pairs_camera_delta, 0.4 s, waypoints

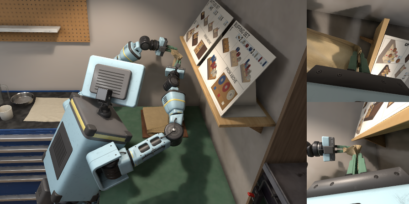R 154 -242 1642, 27 -69 67, 96 18 -20, 5. L 142 -344 1766, 94 15 30, 30 -79 -54, 8. Base. Camera 1241, 4 -83 -56

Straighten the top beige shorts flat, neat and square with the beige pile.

R: position x=+3 y=-13 z=+22 rotation rx=-0.1 ry=+0.6 rz=+0.4 grip=-5 | L: position x=+6 y=-14 z=+21 rotation rx=+0.1 ry=-4.1 rz=+4.0 grip=-4 | base forward=+0 left=+0 turn_left=+0.0
